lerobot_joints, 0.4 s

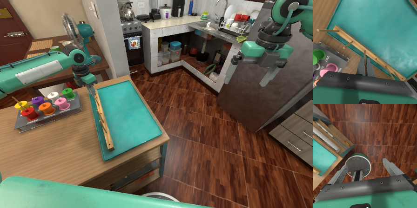R joints 115 51 -93 108 -70 101 -121, 522 -247 324, 0 0 -100, 0 -100 0, 110. L joints 88 64 -87 96 89 -91 5, 592 421 134, -1 0 -100, -46 -89 0, 5. Torso joints 566. Base. Camera 135 11 577, 68 9 -72, 13 -99 0
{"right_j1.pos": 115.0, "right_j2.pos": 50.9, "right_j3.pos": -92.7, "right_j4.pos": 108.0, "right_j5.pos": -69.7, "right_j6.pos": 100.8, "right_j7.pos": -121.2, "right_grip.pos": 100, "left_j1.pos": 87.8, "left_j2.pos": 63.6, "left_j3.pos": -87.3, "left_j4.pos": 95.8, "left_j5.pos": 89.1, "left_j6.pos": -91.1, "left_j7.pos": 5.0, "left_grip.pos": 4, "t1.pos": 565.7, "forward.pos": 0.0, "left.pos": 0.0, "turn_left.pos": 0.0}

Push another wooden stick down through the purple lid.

{"right_j1.pos": 115.1, "right_j2.pos": 50.8, "right_j3.pos": -92.7, "right_j4.pos": 108.0, "right_j5.pos": -69.7, "right_j6.pos": 100.9, "right_j7.pos": -121.2, "right_grip.pos": 100, "left_j1.pos": 93.3, "left_j2.pos": 65.8, "left_j3.pos": -83.2, "left_j4.pos": 93.3, "left_j5.pos": 91.9, "left_j6.pos": -100.0, "left_j7.pos": 0.5, "left_grip.pos": 0, "t1.pos": 565.6, "forward.pos": 0.0, "left.pos": 0.0, "turn_left.pos": 0.0}
